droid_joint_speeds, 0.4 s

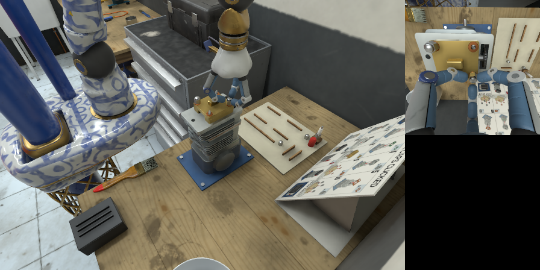R joints 63 13 9 107 -3 61 -23, 291 -335 259, -1 0 -100, 87 -50 -1, 19, tips 0 -18 132, 15 9 132, -15 9 132. Torso joints 578. Base. Camera -11 -678 622, 36 58 -73, 82 -57 -4

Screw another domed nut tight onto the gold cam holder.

[0.01, -0.01, 0.00, 0.01, 0.02, -0.02, -0.02, 0.90, 0.000, 0.010, 0.000, -0.007, -0.004, 0.000, 0.008, -0.005, 0.000, 0.000, 0.000, 0.000, 0.000]
